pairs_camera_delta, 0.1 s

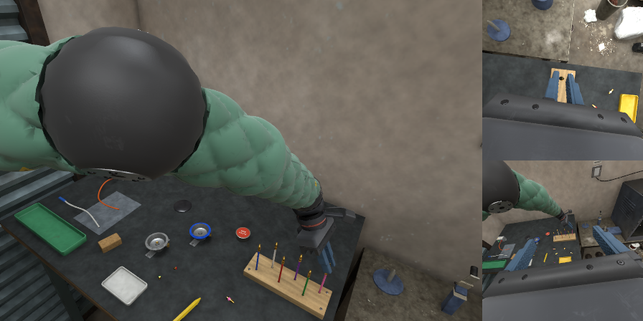R -25 123 115, 42 -15 90, 89 25 -38, 110. L 219 263 695, 35 91 23, -59 41 -70, 15. Camera 727, 6 -84 -54

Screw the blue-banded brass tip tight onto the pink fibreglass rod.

R: position x=+0 y=+0 z=+0 rotation rx=+0.0 ry=+0.0 rz=+0.0 | L: position x=+0 y=-1 z=+1 rotation rx=+0.6 ry=-8.0 rz=-5.1 grip=-15
